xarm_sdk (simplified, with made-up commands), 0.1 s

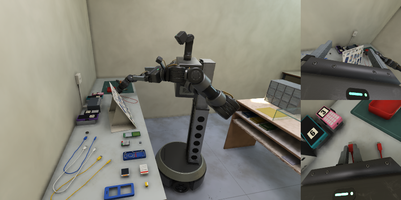R 779 -177 53, 71 -23 -67, -34 -94 -4, 15. L 350 518 482, 91 -41 -11, -38 -90 20, 110. Base. Camera 212 1333 696, 10 -91 -41, -99 -11 2
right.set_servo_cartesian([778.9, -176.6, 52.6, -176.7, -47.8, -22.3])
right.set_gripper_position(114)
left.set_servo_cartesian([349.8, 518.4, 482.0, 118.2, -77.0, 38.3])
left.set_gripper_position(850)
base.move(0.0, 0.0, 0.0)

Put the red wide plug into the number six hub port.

right.set_servo_cartesian([788.7, -140.4, 76.6, -172.4, -46.7, -17.0])
right.set_gripper_position(0)
left.set_servo_cartesian([349.9, 518.8, 481.8, 118.2, -77.0, 38.3])
